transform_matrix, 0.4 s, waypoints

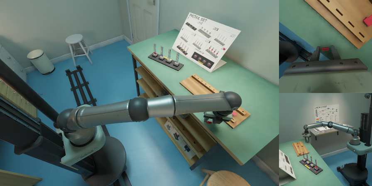R 681 -338 23, 9 10 -99, 71 -71 0, 36. Base. Camera 224 -467 697, 26 58 -77, 87 -49 -8
matrix: 0.699 0.709 0.092 0.681 0.702 -0.705 0.097 -0.338 0.134 -0.003 -0.991 0.023; gripper: 0.036
base: 0.000 0.000 0.000

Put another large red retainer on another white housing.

matrix: 0.700 0.709 0.087 0.682 0.703 -0.705 0.090 -0.337 0.126 -0.002 -0.992 0.016
base: 0.001 0.000 0.000
